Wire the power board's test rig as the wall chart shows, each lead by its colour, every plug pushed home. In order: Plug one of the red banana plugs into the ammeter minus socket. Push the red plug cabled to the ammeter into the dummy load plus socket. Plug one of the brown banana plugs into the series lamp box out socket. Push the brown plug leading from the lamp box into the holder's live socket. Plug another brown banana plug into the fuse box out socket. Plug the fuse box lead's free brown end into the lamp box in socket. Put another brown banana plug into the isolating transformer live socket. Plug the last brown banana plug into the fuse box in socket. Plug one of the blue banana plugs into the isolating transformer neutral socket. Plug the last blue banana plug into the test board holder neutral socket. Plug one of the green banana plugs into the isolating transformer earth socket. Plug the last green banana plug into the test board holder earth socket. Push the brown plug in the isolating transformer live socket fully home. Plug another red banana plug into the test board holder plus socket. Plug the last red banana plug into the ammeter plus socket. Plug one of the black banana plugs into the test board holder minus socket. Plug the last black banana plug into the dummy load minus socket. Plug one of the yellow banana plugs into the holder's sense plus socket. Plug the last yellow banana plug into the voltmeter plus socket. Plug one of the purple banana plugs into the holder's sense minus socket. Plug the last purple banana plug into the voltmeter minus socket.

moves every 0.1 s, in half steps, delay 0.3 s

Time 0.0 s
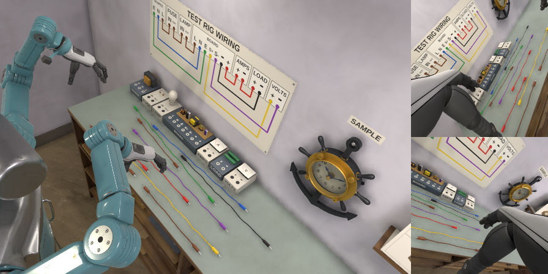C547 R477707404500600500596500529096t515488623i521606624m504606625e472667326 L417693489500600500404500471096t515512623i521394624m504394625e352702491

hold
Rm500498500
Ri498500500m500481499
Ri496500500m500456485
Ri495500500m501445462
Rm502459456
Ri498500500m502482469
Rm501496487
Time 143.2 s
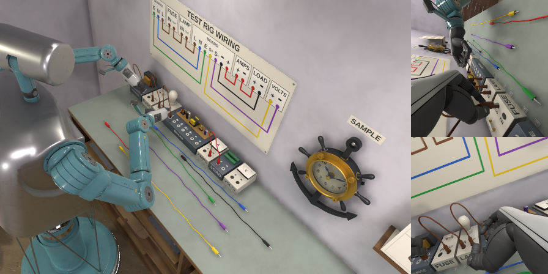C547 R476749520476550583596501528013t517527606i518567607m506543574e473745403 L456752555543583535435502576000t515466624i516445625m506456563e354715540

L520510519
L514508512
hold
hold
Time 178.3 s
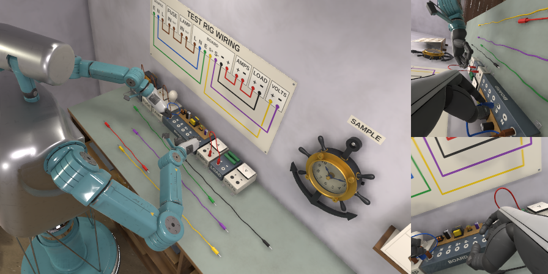C547 R511750481476550583596500528013t518527606i518567607m506544574e498723361 L490752515544583534435503576000t516466624i516445626m506456563e386714534

L522512520
L514508512t501488496i502513495
hold
hold
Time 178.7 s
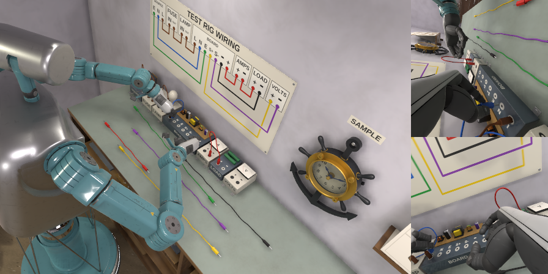C547 R511750481476550583596500528013t518527606i518567607m506544574e498723362 L496756521542583537434500575000t516465624i516445626m506456563e391714531

L500500500
hold
L500502500
L500506500496500499500
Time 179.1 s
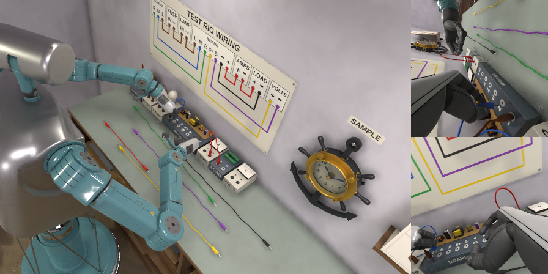C547 R511750481476550583596500528013t518527606i518567607m506544574e498723362 L498757523542583537434500575001t515466624i516445626m506456563e393714530

L500510500493500496500
L500512500491500496500
L500512502493500496500
L500510500
L500510500
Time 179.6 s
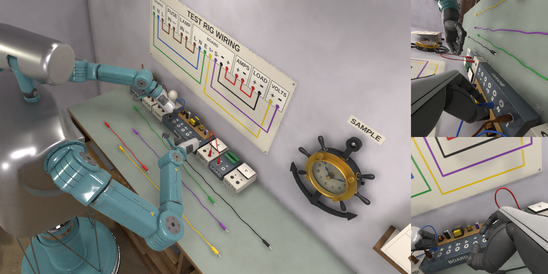C547 R511750481476550583596500528013t518527606i518567607m506544574e498723362 L498758523543583534434503575001t515466624i516445626m506456563e392715530

L500508500
L500508500
hold
hold
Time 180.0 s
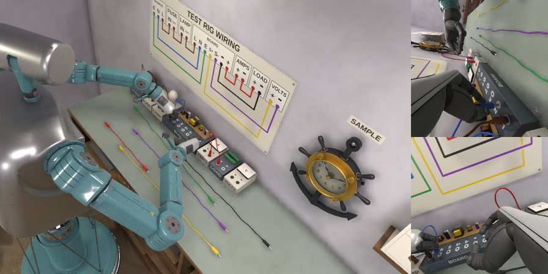C547 R511750481476550583596500528013t518527606i518567607m506544574e498723362 L498760523545584532434507575001t515466624i516445626m506456563e392716530

hold
L498504500500500500500t503481493i503518492
L498506500500500498500t504478491i504521490m500499500
L498506501t504477491i504522490
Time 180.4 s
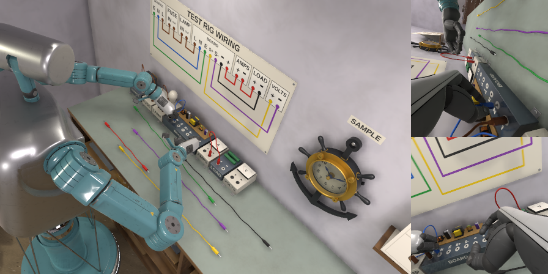C547 R511750481476550583596500528013t518527606i518567607m506544574e498723362 L498761523545584532434507575000t514466624i516445626m506456563e392717529

hold
L498508501
L498514501500500500500
L495520503
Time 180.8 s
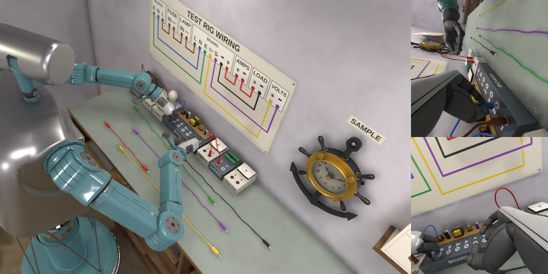C547 R511750481476550583596500528013t518527606i518567607m506544574e498723362 L498761523546583532434507575000t514465624i517445625m506455563e391717530

L493524504
L492528506
L492528506
L492530506t506479492
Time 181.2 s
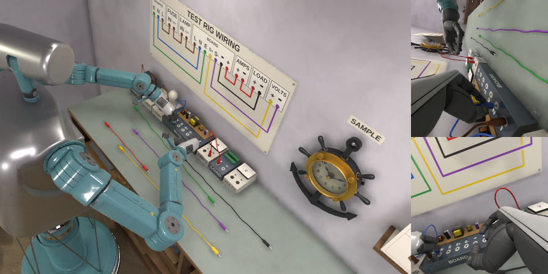C547 R511750481476550583596500528013t518527606i518567607m506544574e498723362 L498762523547583532435508575000t514464624i517445626m506455563e391718529

L495530505
L495530505
Lt506479492
L495528505
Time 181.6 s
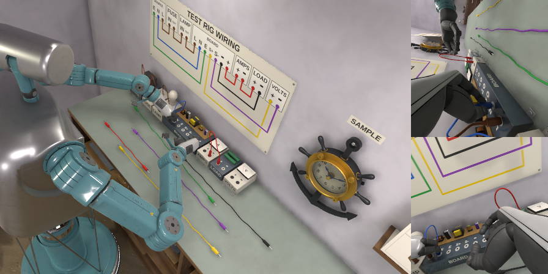C547 R511750481476550583596500528013t518527606i518567607m506544574e498723362 L497763523548582532435509575000t512464623i517445626m506455563e390719529

hold
hold
hold
L497514505
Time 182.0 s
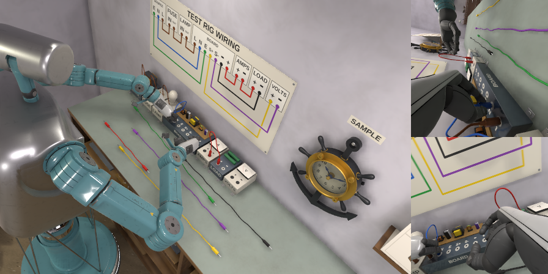C547 R511750481476550583596500528013t518527606i518567607m506544574e498723362 L497764523548582532435509575000t510463623i517445626m506455563e390719529

L498506508
hold
L498514508
L496518509
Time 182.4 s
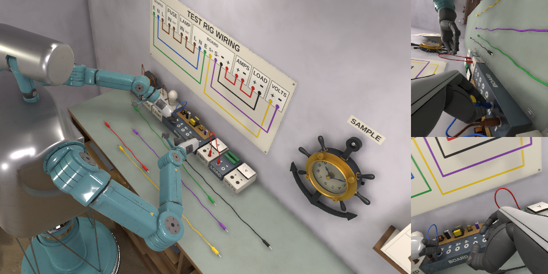C547 R511750481476550583596500528013t518527606i518567607m506544574e498723362 L497764523547582532435509575000t509463623i517444626m506455563e390719529

L494522509
L491522510
L491522512
L495522511
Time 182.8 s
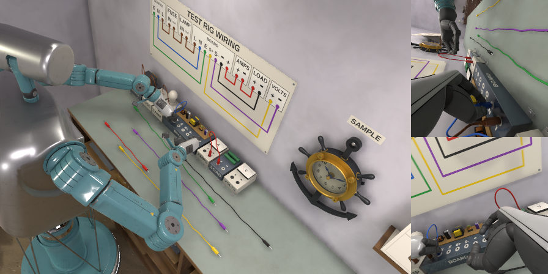C547 R511750481476550583596500528013t518527606i518567607m506544574e498723362 L497764523547582531435508575000t510463623i518444626m506455563e390719529

L497522512
L498522510
L498524508
L497524505
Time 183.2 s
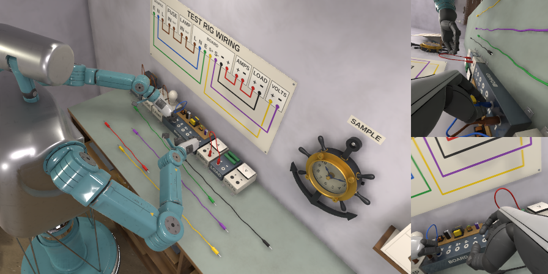C547 R511750481476550583596500528013t518527606i518567607m506544574e498723362 L497764523548582531435509575000t510463623i517444626m506455563e390719529

hold
L495524505
L492524506
L490524508
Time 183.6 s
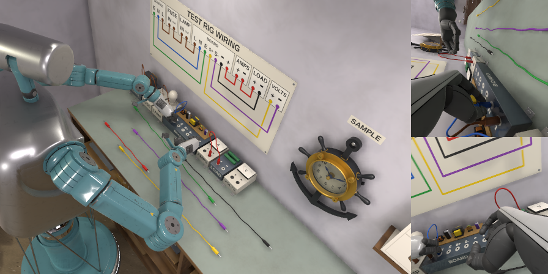C547 R511750481476550583596500528013t518527606i518567607m506544574e498723362 L498764523547582531435509575000t510463623i517444626m506455563e390719529

hold
L491524510
L493522511
L495522511
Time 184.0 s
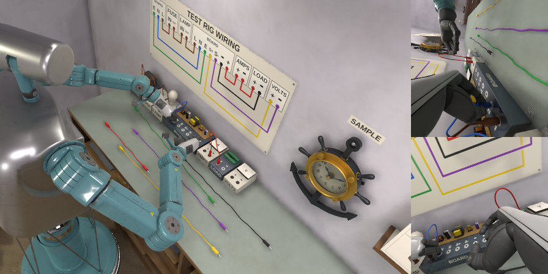C547 R511750481476550583596500528013t518527606i518567607m506544574e498723362 L497764523548582531435509575000t509463623i517444626m506455563e390720529

L496522509
hold
hold
L497512505
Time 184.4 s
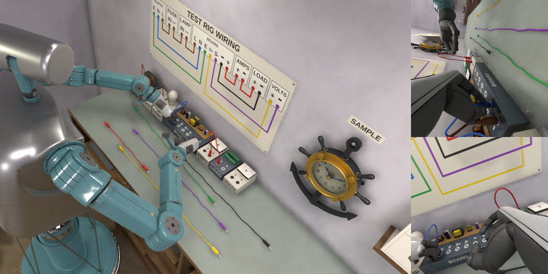C547 R511750481476550583596500528013t518527606i518567607m506544574e498723362 L497765523547582531435509575000t510462623i517444626m506455563e390720529

L499506504
L501498502
L501494502
L501494502
hold
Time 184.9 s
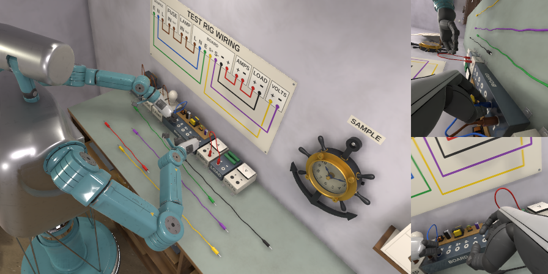C547 R511750481476550583596500528013t518527606i518567607m506544574e498723362 L497765523547583531435508575000t510463623i517444626m506455563e390720529

hold
R497488495497500497500t500502500i500499500 Lt503489497i501513496
R497472489491502494500t500507498i501494498m500500498 L500498502t499500500i500501500
R493450480484506488500t500502500i500499500m500500501 Lt500501500i500499500
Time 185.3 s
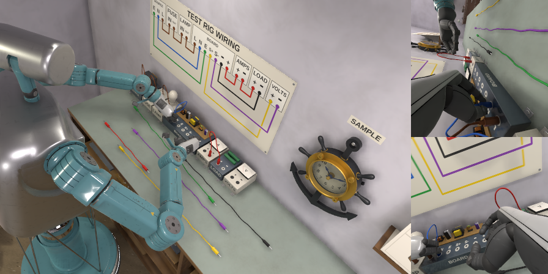C547 R511750481476550583596500528013t518527606i518567607m506544574e498723362 L497765523546583532435507575000t512463623i518444626m506455563e390719529

R490436473481508485500t501507498i501494498m500500499 L500500502t500501499i500499499
R494438468478506482500t500498501i499501501m500500501e522452493 Lt500502499i500499499
R503452462476502482500 L500500500t500503500i500498500
R517482455473496485500 L497494497t502509501i499491499m500501504
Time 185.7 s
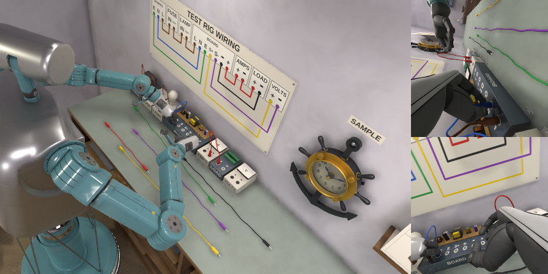C547 R510744478480556580597497526007t518531605i518563606m506544573e500719361 L497764523546583532434507575001t511465624i518442627m506455563e390719529

R531512448472492487500 L491488494t503513501i498489499m500500506
R540532446472490487500 L484474490t504513501i498493499m500500506
R545542443472488487500 L474464488t504511501m500500506e476484523
R547546444472486489500 L460458486m500500502
